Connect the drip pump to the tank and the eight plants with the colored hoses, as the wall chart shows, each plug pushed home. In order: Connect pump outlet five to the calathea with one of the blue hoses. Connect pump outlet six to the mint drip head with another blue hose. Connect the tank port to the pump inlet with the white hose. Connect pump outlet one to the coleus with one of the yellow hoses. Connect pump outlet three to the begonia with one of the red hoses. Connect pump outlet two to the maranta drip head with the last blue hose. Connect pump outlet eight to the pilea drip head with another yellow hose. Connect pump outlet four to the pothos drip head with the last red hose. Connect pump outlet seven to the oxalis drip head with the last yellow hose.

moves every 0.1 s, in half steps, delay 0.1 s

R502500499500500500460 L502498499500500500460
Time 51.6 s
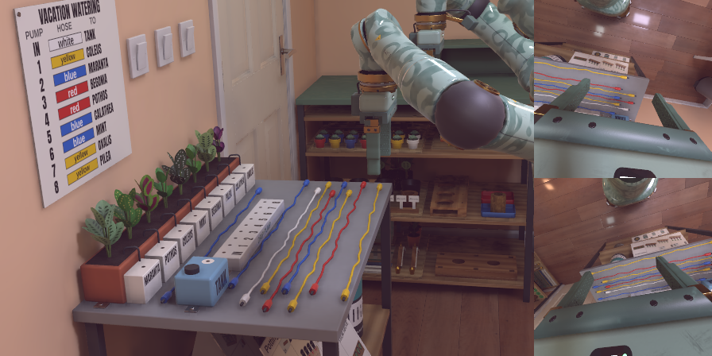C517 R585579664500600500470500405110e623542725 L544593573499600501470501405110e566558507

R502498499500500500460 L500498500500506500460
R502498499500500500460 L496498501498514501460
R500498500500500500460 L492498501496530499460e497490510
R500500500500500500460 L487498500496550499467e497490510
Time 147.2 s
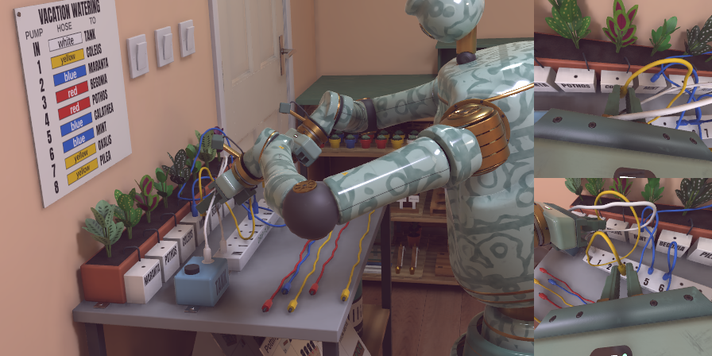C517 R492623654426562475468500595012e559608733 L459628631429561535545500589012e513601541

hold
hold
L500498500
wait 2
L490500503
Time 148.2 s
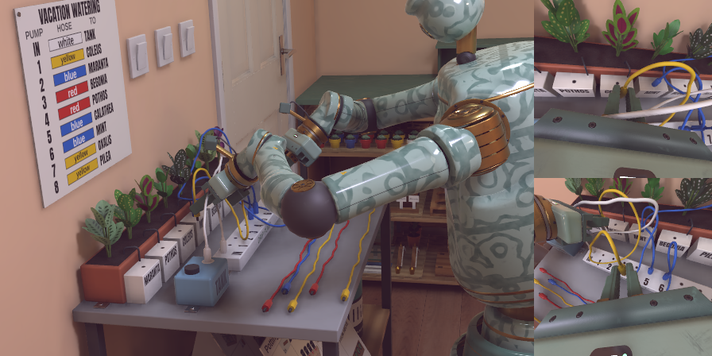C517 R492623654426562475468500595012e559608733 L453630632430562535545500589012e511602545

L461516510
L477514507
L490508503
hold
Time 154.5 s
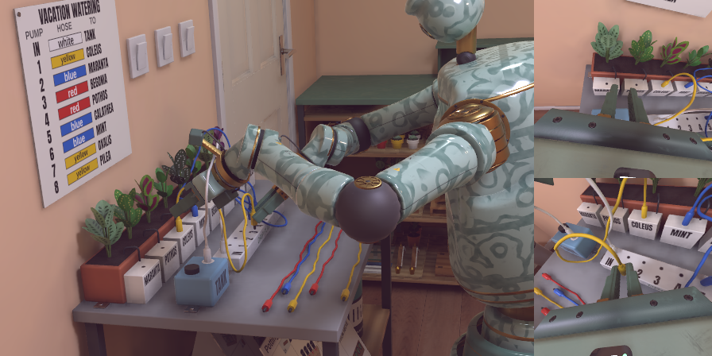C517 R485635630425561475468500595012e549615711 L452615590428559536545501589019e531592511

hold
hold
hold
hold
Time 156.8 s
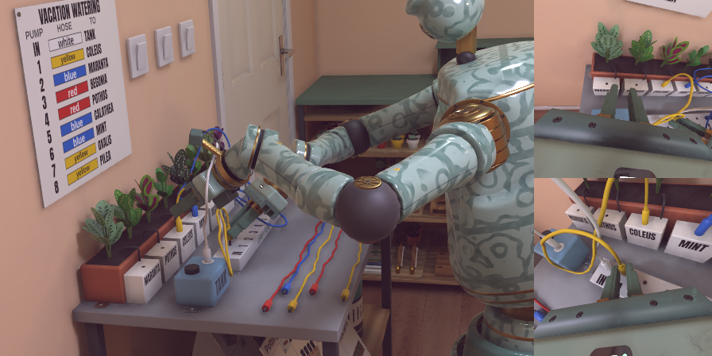C517 R472643628425561475468500595012e547615706 L452615590428559536545501589019e531592511

R501510502
R502514499499500498500
R502516499
R502518499
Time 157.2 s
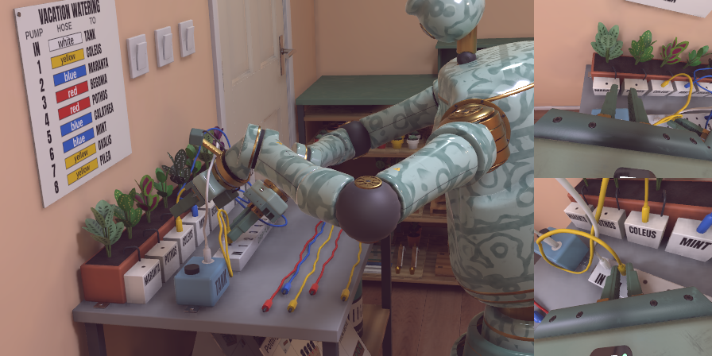C517 R472644628425561475468500595012e548616706 L452615590427559536545501589019e531592511

R502520499
R502524499
R502526499
R502524499
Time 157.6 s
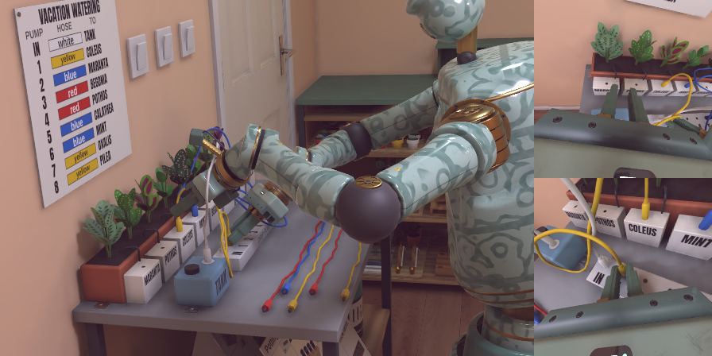C517 R472646628424560475468500595012e548617706 L452614590427559536545501589019e531592511

R502530499
R502534499
R498502501501500497500
R500502500501500496500
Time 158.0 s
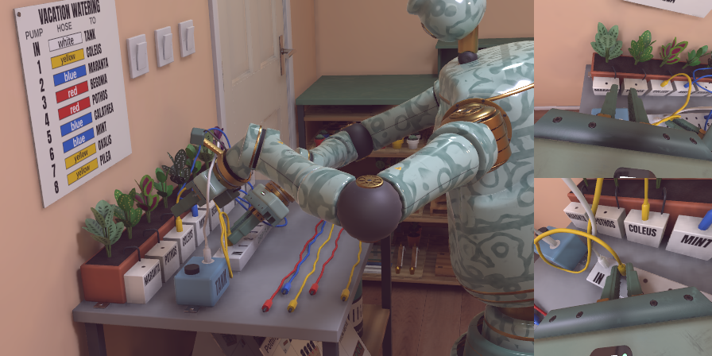C517 R472646628423559475468499595012e548617706 L452615590427559536545501589019e531592511

hold
hold
hold
hold
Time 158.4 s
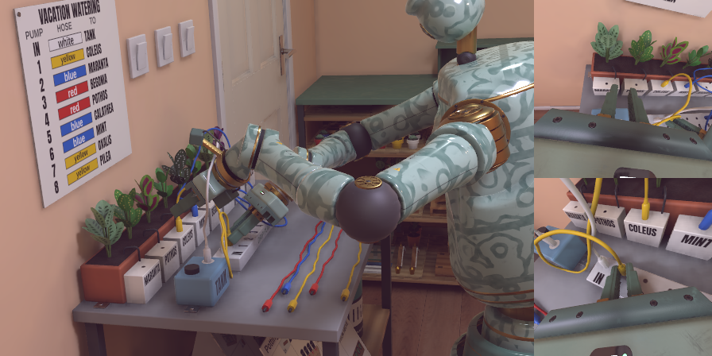C517 R472646628424560475468500595012e548617706 L452615590428559536545501589019e531592511

R502500499501500496500
R502498499
hold
hold
R502498499500498500510
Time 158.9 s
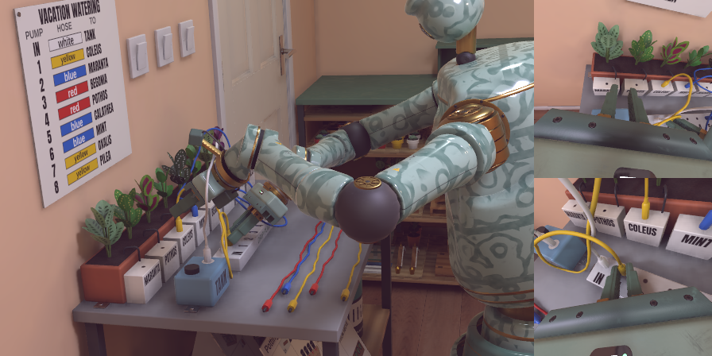C517 R472646628425561475468500595012e548616706 L452615590428559536545501589019e531592511

R502498499500498500507
hold
hold
R503496501
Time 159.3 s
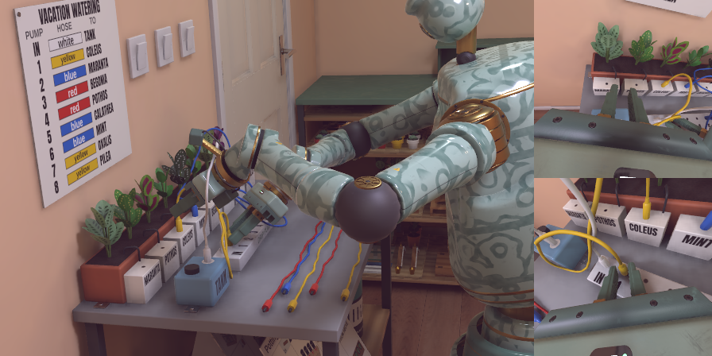C517 R472646628425561474467500595019e548616706 L452615590428559536545501589019e531592511

R512486505
R524472509
R545448515
R564430524501500497500 L503500501
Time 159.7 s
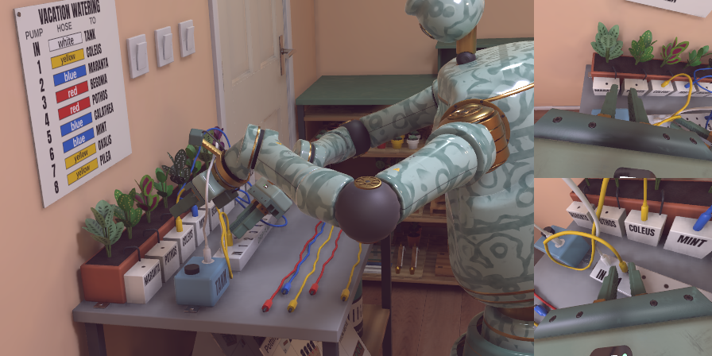C517 R475642629425561474467500595019e548615708 L452615590428559536545501589019e531592511

R572428536506496494500 L506500505502500499500
R571440546515492487500 L507502510503500497500
R561466560524486478500 L512504517507500496500
R557488572531482471500 L516506524509498495500
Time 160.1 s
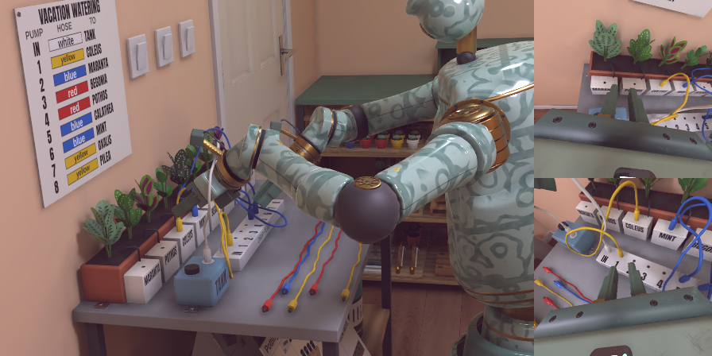C517 R490628637430567476464496593019e549608717 L453615591428559537545498589019e531592511

R551502580535478466500 L519506527510498493500
R551506587538476463500 L520506529510500493500
R551504587540474462500 L520506529510500493500
R551504587538474463500 L522508529510498493500
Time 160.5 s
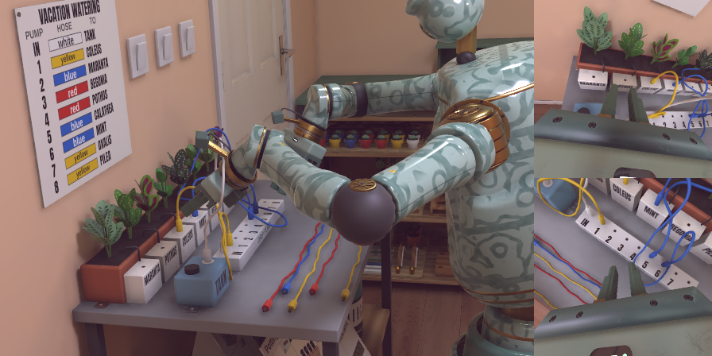C517 R500628654451586485447484583019e552596728 L457617597431560541544490589019e530593512

R549504587538476463500e514454525 L522506529510498493500
R549502589538476463500 L520506529510500493500
R550500591540476462500 L519508527510500493500
R550500591540476462500 L519508527511500494500
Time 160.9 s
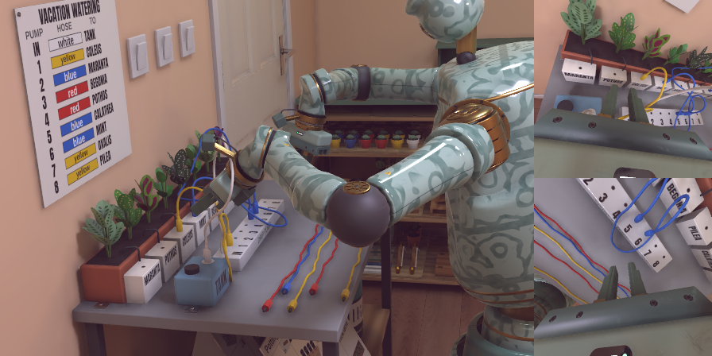C517 R512629674479598507427480565019e556583735 L461618604434560545542480588019e528595514

R550500591538476463500 L522506529511500494500
R549504589538476463500 L522506529510498493500
R547518588539476464500 L519506527510498493500
R546534586541476464500 L519506527510500493500
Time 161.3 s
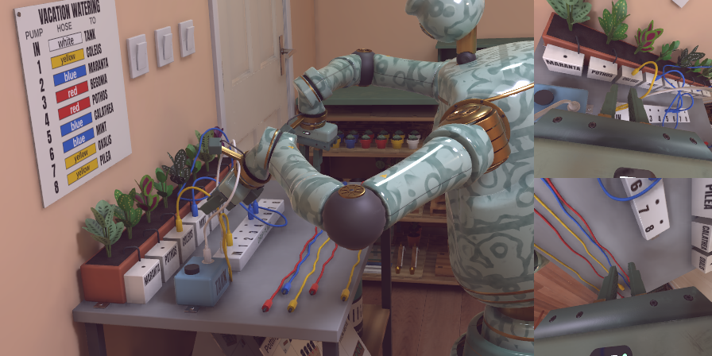C517 R520630691498596528414484548019e558577737 L465620609436560548540472587019e527596516

R548554583538476463500 L519506527510500493500
R546566580535478466500 L516506524509500495500
R540566573529482472500e501518504 L512504519507500496500
R531554564521486481500 L511502513
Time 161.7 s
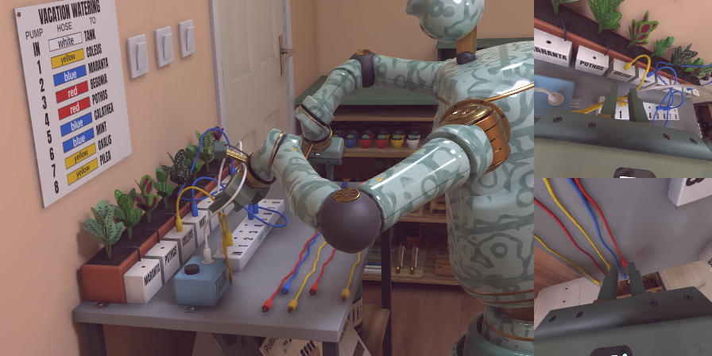C517 R529642708513584552405496531019e559578739 L468621614439559552539465585019e526598518

R520534544513492489500 L506500506
R512518525 L503500503502500499500
R506506511
hold
